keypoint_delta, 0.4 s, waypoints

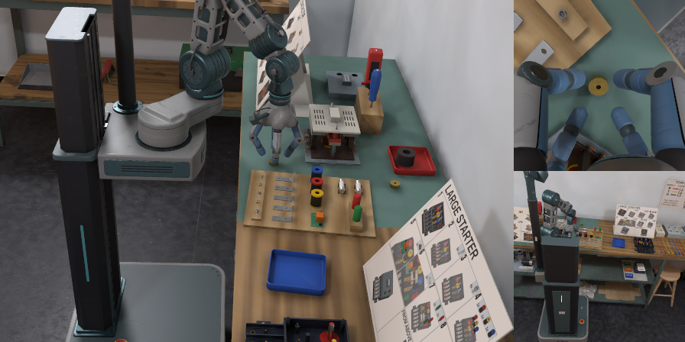R 106 969 1559, -1 100 0, 1 0 100, 51, tips 0 -35 158, 35 0 157, 0 35 158, -35 0 158. Base. Camera 1017, 3 55 83, 100 -6 0

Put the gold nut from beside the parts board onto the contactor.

R500512498456500524546501479t500500500i500500500m500500500r501500500 B500500500
